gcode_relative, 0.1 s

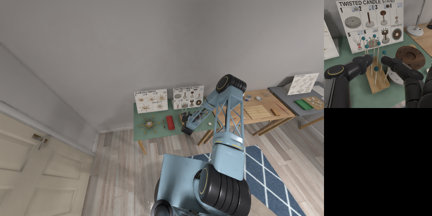R 709 61 1046, 90 -7 -44, -7 -100 0, 16, tips 0 -23 174, 30 121 160, 0 17 176, -30 123 159. Base. Camera 13 218 2011, 60 11 -79, 18 -98 0

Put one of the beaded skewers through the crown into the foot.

G91 G1 X0.0 Y0.3 Z-2.0 A0.0 B0.0 C0.0 S24.7
